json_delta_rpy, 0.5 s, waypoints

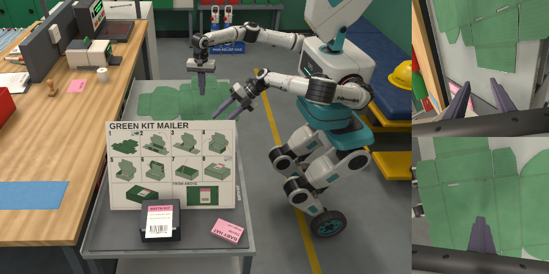R 607 -148 861, -3 2 -100, 94 -34 -3, 0. L 575 114 880, 73 4 -68, -68 1 -73, 48. Base. Camera 806 1208 1691, -12 -77 -63, -99 16 0

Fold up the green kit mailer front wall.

{"right": {"position": {"x": 8.7, "y": -1.3, "z": -1.7}, "rotation": {"roll": 9.0, "pitch": 8.0, "yaw": -22.9}}, "left": {"position": {"x": 36.1, "y": -88.4, "z": -16.3}, "rotation": {"roll": -37.9, "pitch": 21.4, "yaw": 18.8}, "grip": 0.00}, "base": {"forward": 0.0, "left": 0.1, "turn_left": 0.0}}
